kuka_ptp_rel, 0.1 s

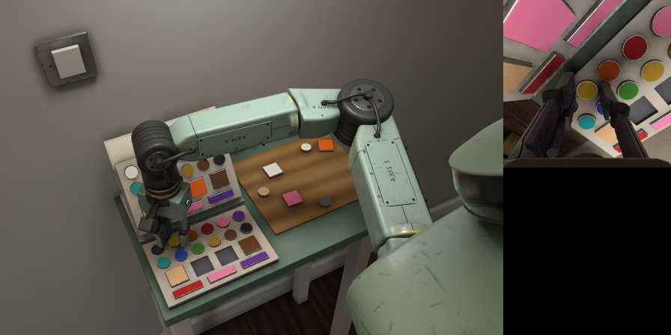R joints 30 102 -87 108 -77 89 -53, 654 199 34, 0 0 -100, -75 -66 0, 30. Torso joints 560. Base. Camera 63 354 833, 61 -35 -72, -51 -86 -1

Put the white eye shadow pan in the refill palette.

PTP_REL {A1 0.69, A2 0.37, A3 0.63, A4 0.33, A5 0.57, A6 0.37, A7 0.02}
GRIP(33.6)
